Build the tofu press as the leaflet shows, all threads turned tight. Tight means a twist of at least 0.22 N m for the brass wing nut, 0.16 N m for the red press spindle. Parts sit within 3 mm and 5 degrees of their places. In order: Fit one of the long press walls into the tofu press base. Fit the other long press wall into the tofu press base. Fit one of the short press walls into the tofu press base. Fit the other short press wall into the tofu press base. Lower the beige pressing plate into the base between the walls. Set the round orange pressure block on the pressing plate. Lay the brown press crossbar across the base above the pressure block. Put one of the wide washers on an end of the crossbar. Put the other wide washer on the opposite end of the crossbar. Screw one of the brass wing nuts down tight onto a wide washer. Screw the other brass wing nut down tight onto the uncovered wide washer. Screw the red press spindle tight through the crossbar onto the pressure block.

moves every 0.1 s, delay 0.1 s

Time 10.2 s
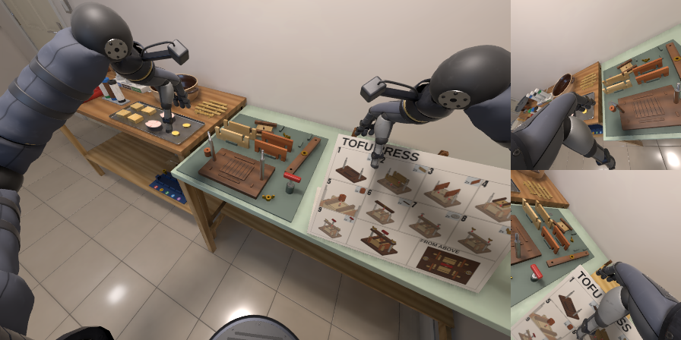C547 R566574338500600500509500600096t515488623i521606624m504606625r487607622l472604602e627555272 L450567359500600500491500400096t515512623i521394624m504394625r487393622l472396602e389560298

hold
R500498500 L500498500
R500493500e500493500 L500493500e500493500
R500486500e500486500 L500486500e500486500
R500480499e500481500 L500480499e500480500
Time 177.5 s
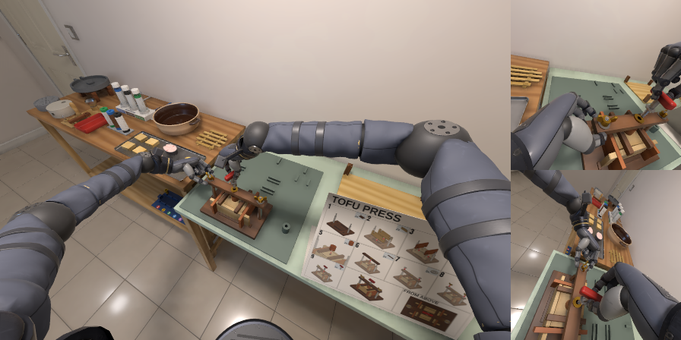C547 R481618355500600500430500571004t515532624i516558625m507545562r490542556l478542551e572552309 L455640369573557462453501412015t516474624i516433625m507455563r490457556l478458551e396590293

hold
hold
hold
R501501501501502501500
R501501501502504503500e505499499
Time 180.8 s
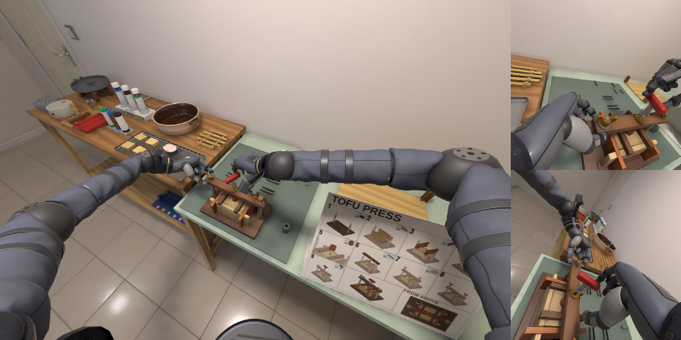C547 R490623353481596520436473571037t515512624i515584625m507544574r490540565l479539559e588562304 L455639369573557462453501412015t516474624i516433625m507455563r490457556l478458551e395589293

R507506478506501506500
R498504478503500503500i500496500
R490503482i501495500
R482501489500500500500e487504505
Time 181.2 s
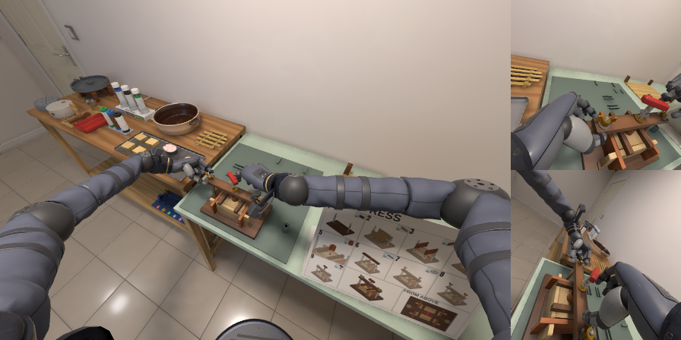C547 R491625345475593528439463570036t515512624i514582625m507544574r490540566l479539559e596575298 L454639369573557462453501412015t516474624i516433625m507455563r490457556l478458551e395589293

R478502496
R479502504
R482501511i501502501
R488500517i501503501
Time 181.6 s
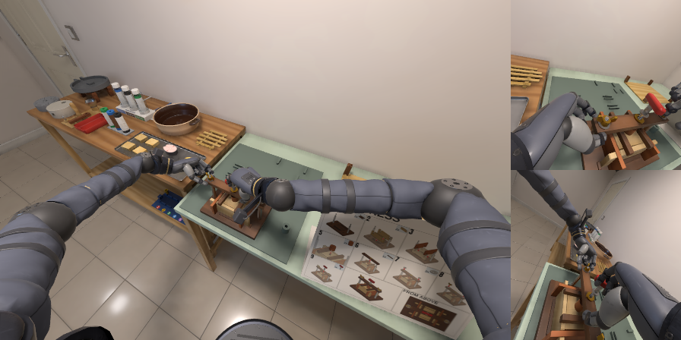C547 R483626344475593528439463570034t515512624i515577625m507544574r490540566l479539559e590577300 L455640369573557462453501412015t516474624i516433625m507455563r490457556l478458551e396590294

R494501521i501505501
R503501521500501500500i500505500
R510501520i499505500
R516501514
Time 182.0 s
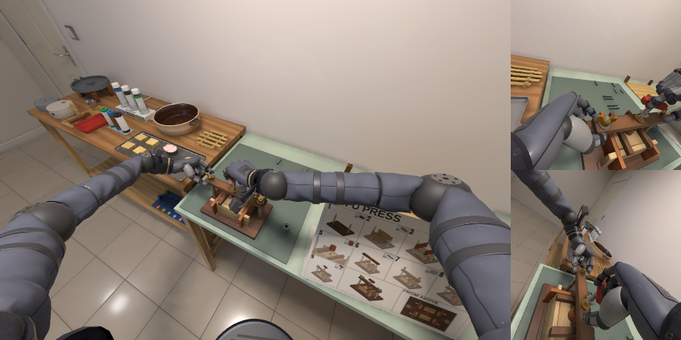C547 R482626351475593528439463570035t515512624i517580626m507544574r490540566l479539559e586576302 L455640369573557462453501412015t516474624i516433625m507455563r490457556l478458551e396590293

R520502508i498503499e514494496
R521502500500501500500e517495494
R519501493
R514501486i499497500
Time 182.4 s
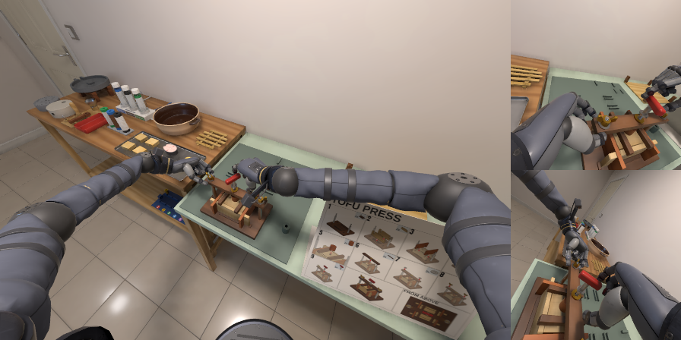C547 R490626353476593528439463570038t515512624i515586625m507544574r490540566l479539559e591574301 L455640369573557462453501412015t516474624i516433625m507455563r490457556l478458551e396590293

R507501481i500496500
R499501480i500495500
R492501482i501494500 Lt498471490
R485501486
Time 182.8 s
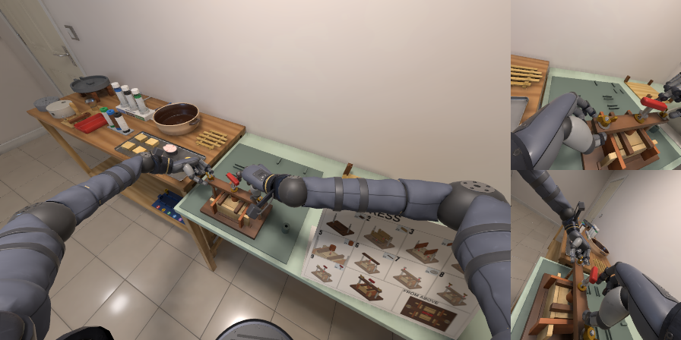C547 R492626346476593529440463571037t515512624i514583625m507544574r490540566l479539559e596576297 L455640369573557462453501412015t516474624i516433625m507455563r490457556l478458551e395590293

R480501492500501500500
R479502500i501499501
R480502508i501500501e481499509
R485501515i501502501
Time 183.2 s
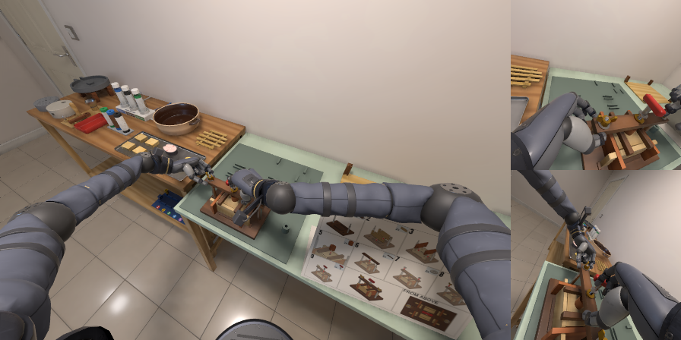C547 R484626343476593529441463571034t515512624i515578625m507544574r490540566l479539559e591579299 L455640369573557462453501412015t515474624i516433625m507455563r490457556l478458551e395590294

R491500520i501503500
R499501521i501505500
R506501521i500506500
R513501517i499506500
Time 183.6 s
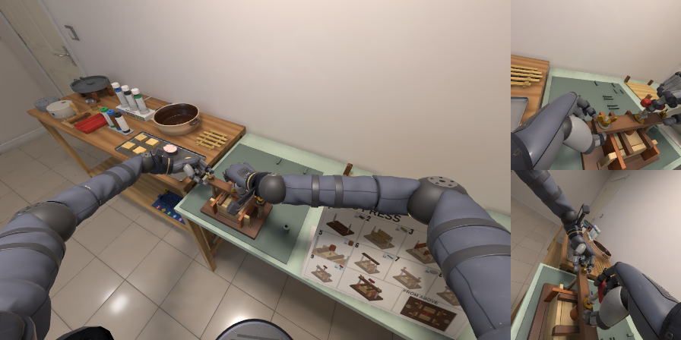C547 R481627350476593529440463571034t515512624i517578626m507544574r490540566l479539559e586578302 L455640369573557462453501412015t516474624i516433625m507455563r490457556l478458551e396590294

R519501513500500500500
R520502505
R517502498
R512501494i499498500
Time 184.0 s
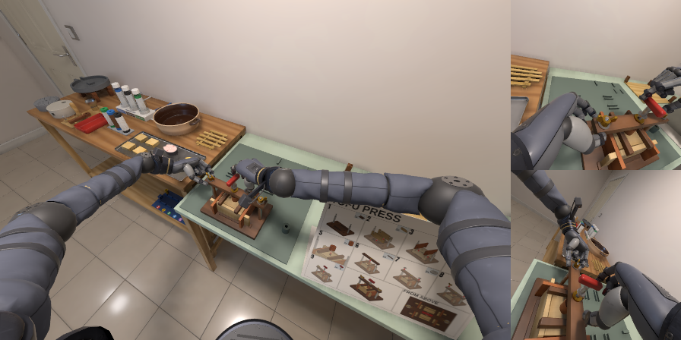C547 R488627354476593529440463571037t515512624i516585626m507544574r490540566l479539559e590576301 L455640369573557462453501412015t516474624i516433625m507455563r490457556l478458551e396590293

R508501495i499497500
R504501497i499496500
hold
Ri500495500
